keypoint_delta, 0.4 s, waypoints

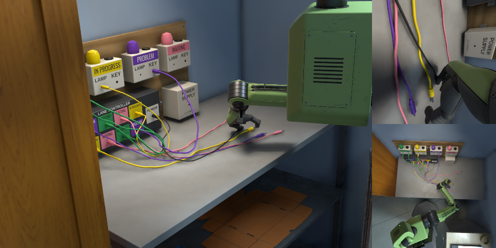R 194 611 1526, 66 64 39, -70 33 64, 38, tips 15 9 115, 14 80 116, 6 44 75, -10 40 66. Base. Camera 1455, -2 36 93, 100 6 0

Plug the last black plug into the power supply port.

R481506518505493498499498503t499500500i501508501m501499499r500500499 B500500500
